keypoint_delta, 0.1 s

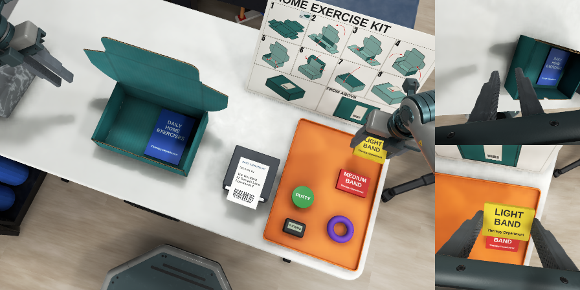R 386 930 250, 0 100 -1, 94 0 -33, 78. L -381 866 409, 40 91 -14, 92 -38 13, 26. Base. Camera 1767, 0 96 27, 100 0 0

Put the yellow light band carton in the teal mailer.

R486485503512500496488500504 L500500500 B500500500
